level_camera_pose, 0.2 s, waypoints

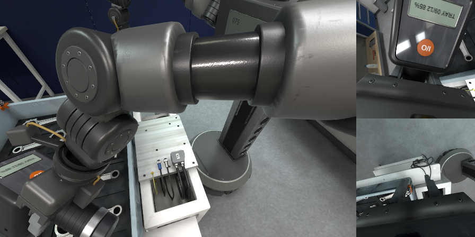R -262 400 793, 0 100 0, 96 0 26, 47. L -216 311 52, -55 75 -36, 22 54 81, 47. Base. Camera 632, 1 75 67, 100 -1 0
R434600448500600500596500526047 L446578263445575464522554581047 B500500500

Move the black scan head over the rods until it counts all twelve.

R435600448500600500596500526047 L446577264444575465521554581037
